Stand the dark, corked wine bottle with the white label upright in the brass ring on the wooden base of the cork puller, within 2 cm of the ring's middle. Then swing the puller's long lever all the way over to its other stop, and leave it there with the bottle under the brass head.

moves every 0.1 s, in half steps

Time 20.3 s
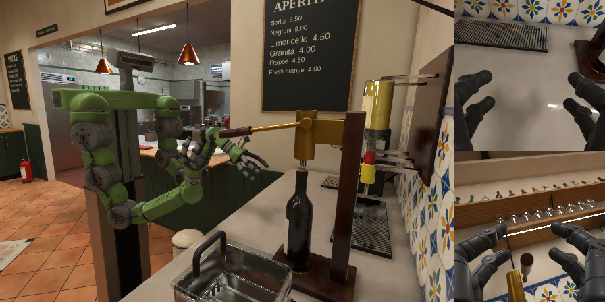C511 R477524432521413456448528420050t518467646i518533647m482533647r482467647e392607470 L532565483576554464457500410090t518553647i518448646m482448646r482553647e445590537

hold
hold
hold
hold
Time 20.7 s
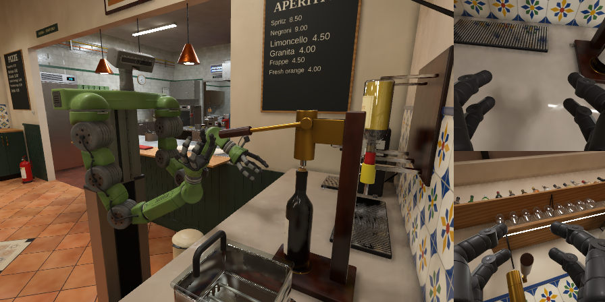C511 R477524432521413456448528420050t518467646i518533647m482533647r482467647e392607470 L532565483576554464457500410090t518553647i518448646m482448646r482553647e445590537

done
